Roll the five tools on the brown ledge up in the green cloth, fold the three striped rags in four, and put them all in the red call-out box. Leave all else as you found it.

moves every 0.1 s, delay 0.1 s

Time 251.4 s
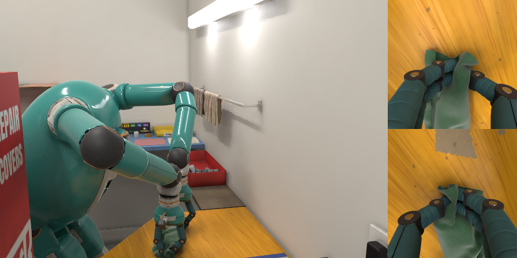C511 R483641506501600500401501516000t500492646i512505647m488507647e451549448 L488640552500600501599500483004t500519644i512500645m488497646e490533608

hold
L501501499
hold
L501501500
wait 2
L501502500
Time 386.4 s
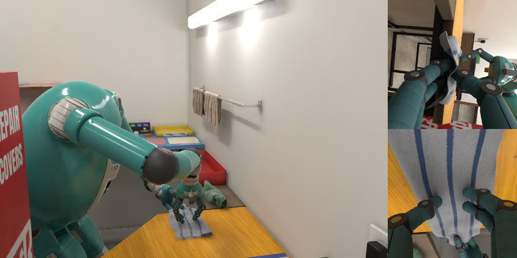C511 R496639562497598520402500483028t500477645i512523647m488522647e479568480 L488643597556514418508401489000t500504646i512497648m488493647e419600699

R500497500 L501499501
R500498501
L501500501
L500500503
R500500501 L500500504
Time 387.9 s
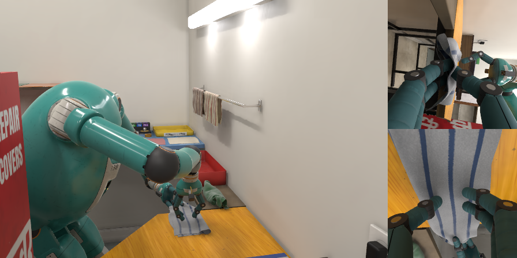C511 R496637564497598520402500483028t500477645i512522647m488522647e480568481 L488643604556514418508401489000t500504646i512497648m488493647e420595703

R500500502 L500500506
L500500505
hold
hold
hold
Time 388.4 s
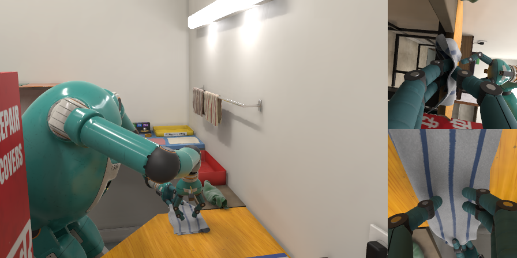C511 R496637565497598520402500483028t500477645i512522647m488522647e480568482 L488643606556514418508401489000t500504646i512497648m488493647e420592705

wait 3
R500500501
R500500502
R499500503
R499500503
R499501504
R499501505
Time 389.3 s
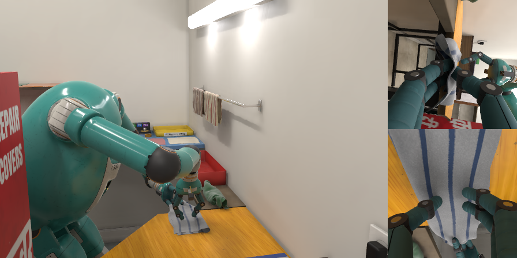C511 R495637566496598520402500483028t500477645i512522647m488522647e480568482 L488643606556514418508401489000t500504646i512497648m488493647e420592705

R499501505
R499501504
R499502504
R499502504
R500502503
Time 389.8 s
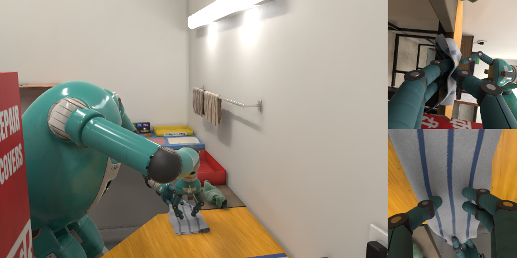C511 R495638568496598520402500483028t500477645i512522647m488522647e481569485 L488643606556514418508401489000t500504646i512497648m488493647e420593705

R500502502
R499502502
R499502502
R500503502
R500504502
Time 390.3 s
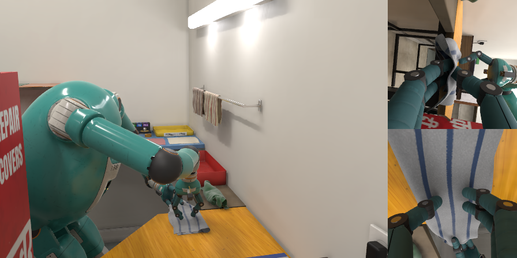C511 R495639569497598520402500483028t500477645i512522647m488522647e481570486 L488643606556514418508401489000t500504646i512497648m488493647e420593705

R499504501
R499504501
R500504501
R500504501
R500500500
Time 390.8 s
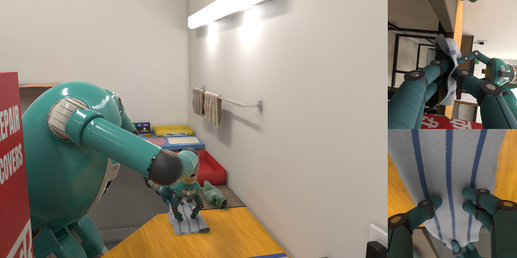C511 R494641570496598520402500483028t500477645i512522647m488522647e481571487 L488643606556514418508401489000t500504646i512497648m488493647e420592705

Ri500501500
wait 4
Li500517491
Lt500485491i500512493m500512494
Ri500501501 Lt500501496i500498497m500499497
Lt500515499i500486499m500489499
Lt500518500i500483500m500486500
Lt500516501i500484501m500487501
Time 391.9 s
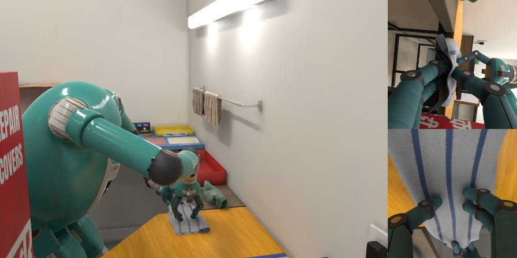C511 R494641570496598520402500483028t500477645i512522647m488522647e481571487 L488643606556514418508401489000t500508644i512493646m488491645e420592705

Lt500507500i500492500m500494500
Lt500501500i500498500m500499500
Ri500501500
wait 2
L499502502t500503500i500497500m500497500
L498504504t500512500i500489500m500488500
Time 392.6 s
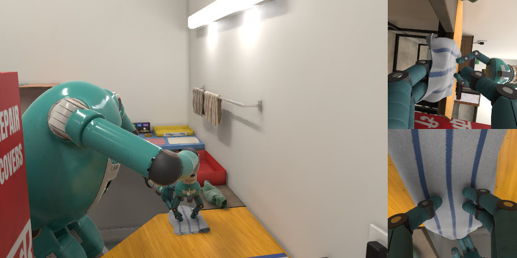C511 R494641570496598520402500483028t500477645i512522647m488522647e481571487 L488643606556514418508401489025t500521645i512479646m488480646e420592705

L498507506t500519500i500481500m500480500
L497509507t500519500i500481500m500481500
L497509509500501500500t500512500
L497509509
L498508508500503500500
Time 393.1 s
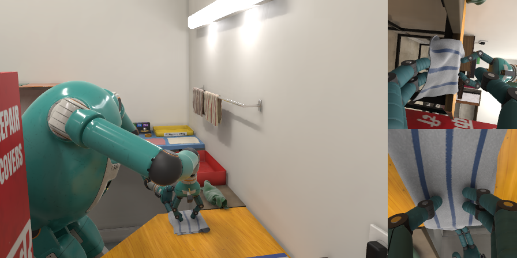C511 R494641570496598520402500483028t500477645i512522647m488522647e481571487 L486646610555514418508401489066t500542645i512459647m488459647e421592705

L497507507500505500500
L499507508500505500500
L498506508500505500500
L498505507500505500500
L499505506500505500500
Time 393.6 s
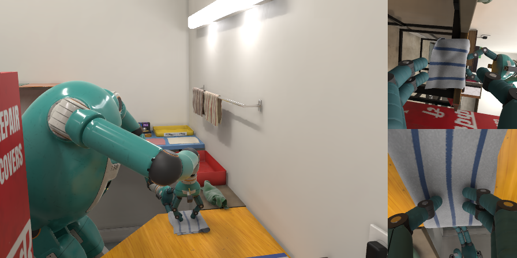C511 R494641570496598520402500483028t500477645i512522647m488522647e481571487 L485650614549514414507401488069t500544645i512457647m488457646e426588706

L499504505500505500500
L499503504501505500500
L500502503e512494500
L500501502500502500500
hold
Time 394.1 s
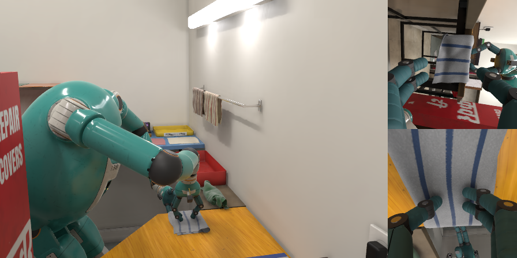C511 R494641570496598520402500483028t500477645i512522647m488522647e481571487 L484652616542514410506401487069t500544645i512457647m488457646e432586706

hold
L500500500
hold
hold
hold
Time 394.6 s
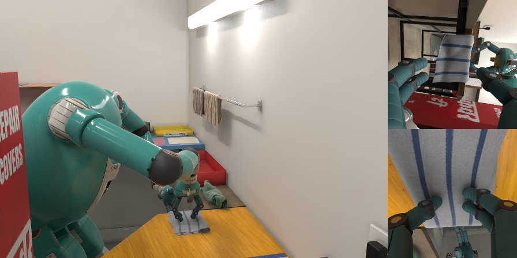C511 R494641570496598520402500483028t500477645i512522647m488522647e481571487 L484652617541514410506401487069t500544645i512457647m488457646e433585706

hold
hold
hold
hold
hold
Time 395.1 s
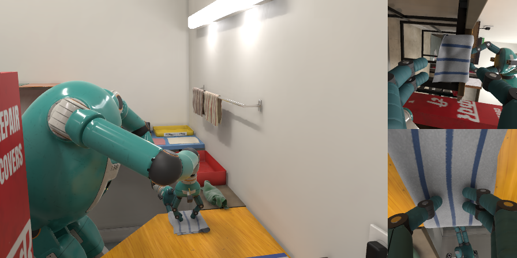C511 R494641570496598520402500483028t500477645i512522647m488522647e481571487 L484652617541514410506401487069t500544645i512457647m488457646e433585706

hold
hold
hold
hold
hold
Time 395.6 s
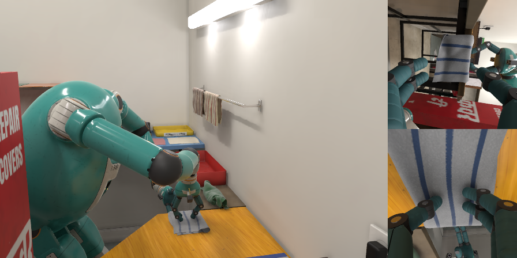C511 R494641570496598520402500483028t500477645i512522647m488522647e481571487 L484652617541514410506401487069t500544645i512457647m488457646e433585706

hold
hold
Lt500505500i500495500m500495500
L500501498t500513500i500487500m500487500
L501501497t500516500i500483500m500483500
L501502496499500500500t500513500
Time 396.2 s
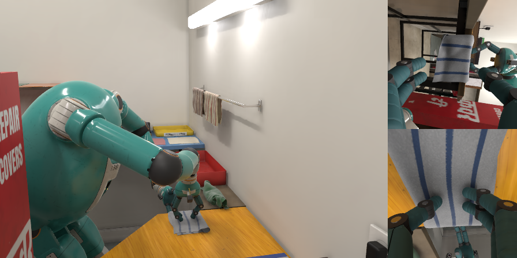C511 R494641570496598520402500483028t500477645i512522647m488522647e481571487 L484652616541514410506401487080t500549646i512452647m488452647e433586706

L501502495
L501502495m500498500
L501502495
L501503495499501499500
L501502494e506503496
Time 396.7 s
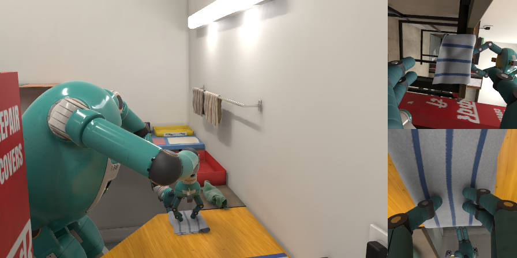C511 R494641570496598520402500483028t500477645i512522647m488522647e481571487 L485653614541513410506401488105t500562646i512440647m488440647e434588704

L501502494e506501497
L501502495e505502497
L501502495e504502497
L501501495499500500500e503503497
L501501494e502504497
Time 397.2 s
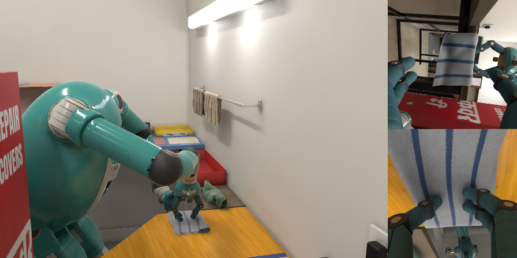C511 R494641570496598520402500483028t500477645i512522647m488522647e481571487 L485655611540512409505401489105t500562646i512440647m488439647e436589702

L501501494e501504497
L501500495e501503497
L501501495e501503497
Ri500499500 L501501494e501503497
Ri500499500 L501500494499500500500e501503497
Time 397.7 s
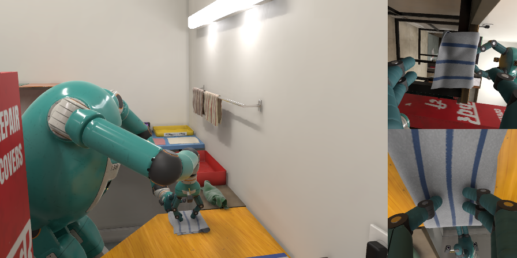C511 R494641570497598520402500483028t500477645i512522647m488522647e481571487 L486655608540511409505401490105t500562646i512440647m488439647e437591701

Ri500500501 L501499495e501503498
Ri500501500 L501500495e501503498
L502500494e501502498
Ri500501500 L502500494e501502498
L501500495e501502498
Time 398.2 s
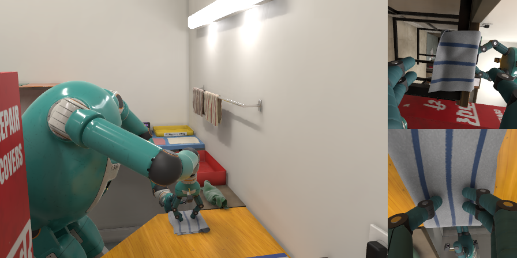C511 R494641570496598520402500483028t500477645i512522647m488522647e481571487 L487655605540510409505401491105t500562646i512440647m488439647e438593699

L501500495
L502500494
L502500494
L502500495
L502500495
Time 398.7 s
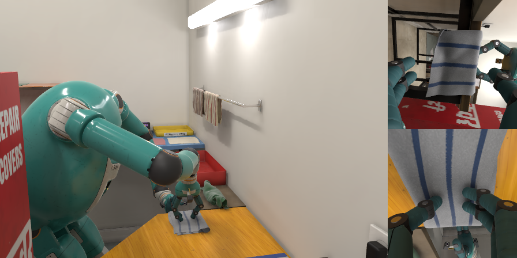C511 R494641570496598520402500483028t500477645i512522647m488522647e481571487 L487655602540510409505401491105t500562646i512440647m488439647e438594698

L502500495
L502500494
L502500494
L502500495
L502500495
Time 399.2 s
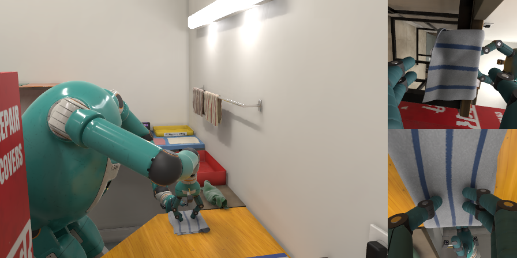C511 R494641570496598520402500483028t500477645i512522647m488522647e481571487 L488655599540510409505401491105t500562646i512440647m488439647e439595697

L502500495
L502500495
L501500494
L501500494
L502500495
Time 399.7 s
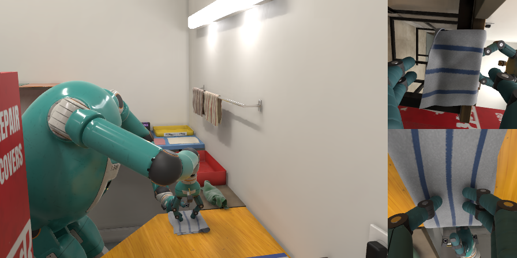C511 R494641570496598520402500483028t500477645i512522647m488522647e481571487 L489655596540510409505401491105t500562646i512440647m488439647e440597695

L502500495
L502500495
L501500494
L501500494
L501499495
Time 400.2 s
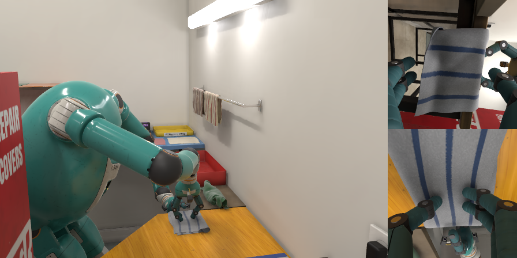C511 R494641570496598520402500483028t500477645i512522647m488522647e481571487 L490655593540510409505401491105t500562646i512440647m488439647e441598693

L502499495
L501499495
L501498495
L500496495
L500496496
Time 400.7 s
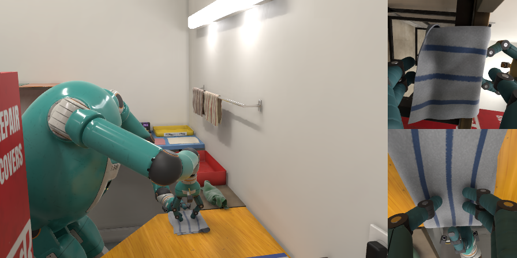C511 R494641570496598520402500483028t500477645i512522647m488522647e481571487 L491654590540510409505401491105t500562646i512440647m488439647e441599692

L500496497
L501495498
L501495500
L500494500
L500494500
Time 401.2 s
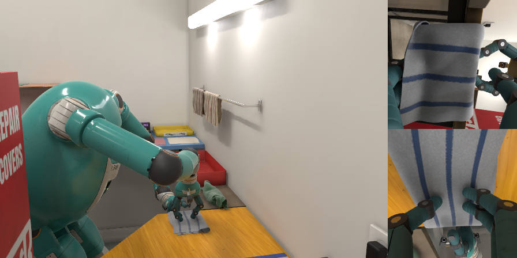C511 R494641570496598520402500483028t500477645i512522647m488522647e481571487 L491652589540510409505401491105t500562646i512440647m488439647e441599693

L500495501
L500495501
L500494500
L500494500
L500494501
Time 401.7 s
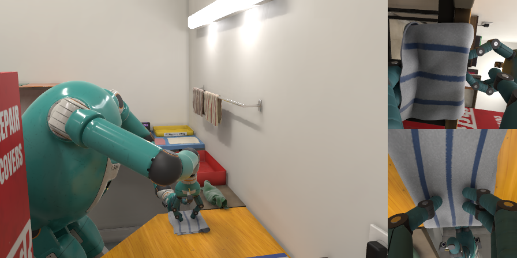C511 R494641570496598520402500483028t500477645i512522647m488522647e481571487 L491649589540510409505401491105t500562646i512440647m488439647e441597694

L500495501
L500496501
hold
hold
Lt500498500i500501500m500501500
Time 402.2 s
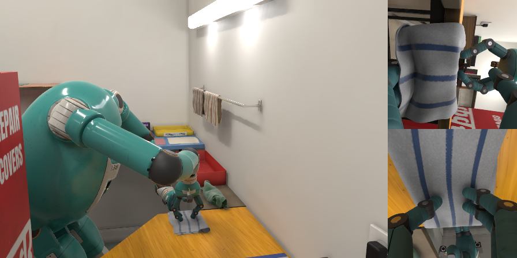C511 R494641570496598520402500483028t500477645i512522647m488522647e481571487 L491646589540510409505401491105t500562646i512440647m488439647e441596696

L499500503t500489500i500509500m500509500
L499500506t500487500i500512500m500512500
L499500507i500512500m500512500
L499500507i500512500m500512500
L498500507t500497500i500512500m500512500
L498500507t500496500i500512500m500512500
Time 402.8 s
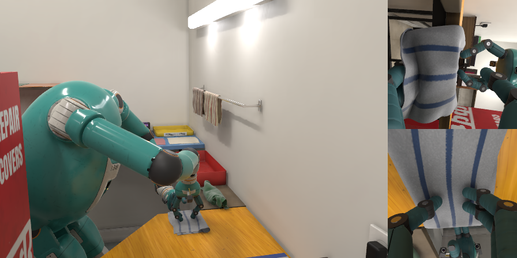C511 R494641570496598520402500483028t500477645i512522647m488522647e481571487 L491646592540510409505401491079t500549646i512454647m488453647e440594697

L499500506t500493500i500512500m500512500
L499500507t500491500i500512500m500512500
L499500507t500491500i500512500m500512500
L499500507t500488500i500505500m500505500
L499500507501499500500t500488500i500505500m500505500
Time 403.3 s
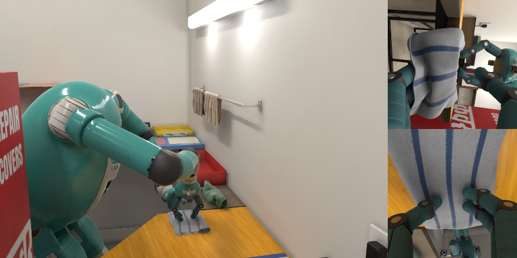C511 R494641570496598520402500483028t500477645i512522647m488522647e481571487 L490646596540510409504401491051t500539646i512472647m488472647e440592699

L499500507t500488500i500503500m500503500
Ri500500501 L498499507500500499500t500496499i500506499m500506499
L498499507t500497500i500502500m500502500
L499499507t500495499i500503499m500503499
L499498507t500488497i500507498m500507498
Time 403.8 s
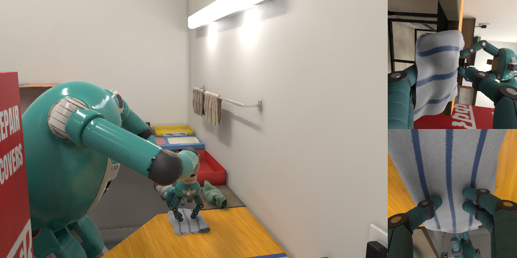C511 R494641570496598520402500483028t500477645i512522647m488522647e481571487 L489646599541511409504401490032t500527645i512478646m488478646e439590701

L499498506t500499500i500499500m500499500
L499498506m500497501
Ri500501500 L499498506
L499497506
Ri500501499 L499496506
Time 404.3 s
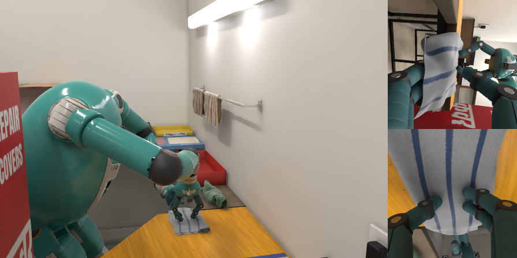C511 R494641570496598520402500483028t500477645i512522647m488522647e481571487 L488645603541511409504401490028t500523645i512478646m488478646e438588703

L499495506
L499495505
L500495504
L500495504
L499494503
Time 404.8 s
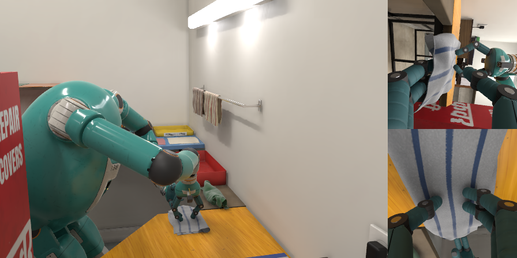C511 R494641570496598520402500483028t500477645i512522646m488522647e481571487 L488642606541511409504401490029t500524645i512477646m488477647e437584705

L499493502
L500494502
L500496501
hold
hold
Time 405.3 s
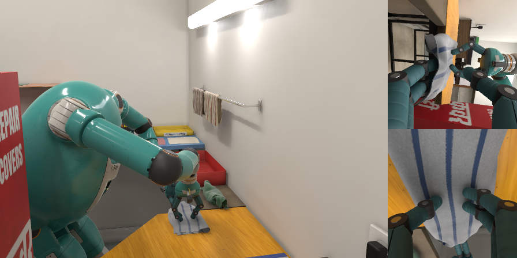C511 R494641570496598520402500483028t500477645i512522646m488522647e481571487 L488639607541511409504401490029t500524645i512477646m488477647e437582707

hold
L500502499t500496500i500503500m500504500
L500503499t500495500i500504500m500505500
L500503499i500504500m500505500
L500503499t500495500i500504500m500505500
L500503498t500495500i500504500m500505500
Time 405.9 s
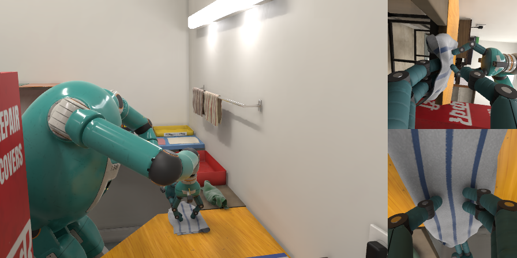C511 R494641570496598520402500483028t500477645i512522646m488522647e481571487 L488640607541510409504401490022t500520645i512481646m488481647e437583706

L500503499t500495500i500504500m500505500
L500503499t500495500i500504500m500505500
L500503499t500495500i500504500m500505500
L500503499t500495500i500504500m500505500
L501503499t500495500i500504500m500505500
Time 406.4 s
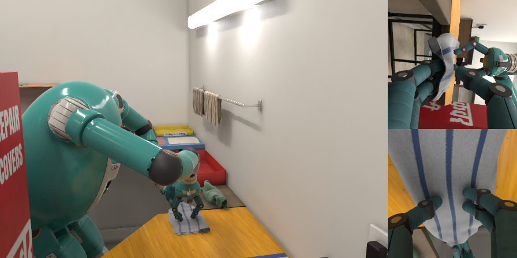C511 R494641570497598520402500483028t500477645i512522646m488522647e481571487 L488642606541510409504401490008t500512645i512486646m488488647e437584705

Lt500495500i500504500m500505500
Lt500495500i500505500m500506500
Lt500495500i500505500m500506500
Lt500494500i500505500m500507499
Lt500498499i500506500
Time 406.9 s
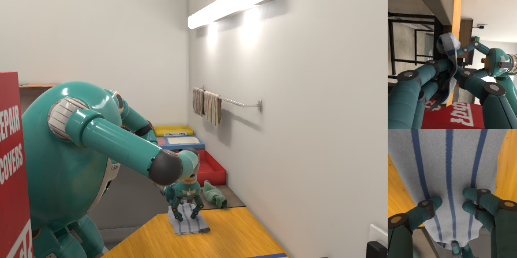C511 R494641570497598520402500483028t500477645i512522646m488522647e481571487 L488643606541510409504401490000t500507646i512492647m488493648e437585705

Li500506499m500505498
Li500508499
Lt500488495i500507496m500510495
Lt500481491i500511494m500515493
Lt500476487i500515491m500519490
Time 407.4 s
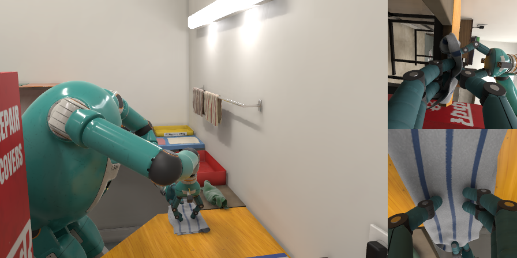C511 R494641570497598520402500483028t500477645i512522646m488522647e481571487 L488643606541510409504401490000t500508647i512495648m488495648e437585705

hold
hold
L500498500
L500496499
L500493499
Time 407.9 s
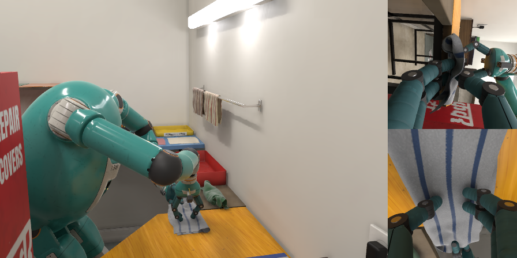C511 R494641570496598520402500483028t500477645i512522646m488522647e481571487 L488642606541510409504401490000t500507646i512495647m488495648e437584705

L500491498500500501500
L500490497
L501489497
L501489497
L501489495
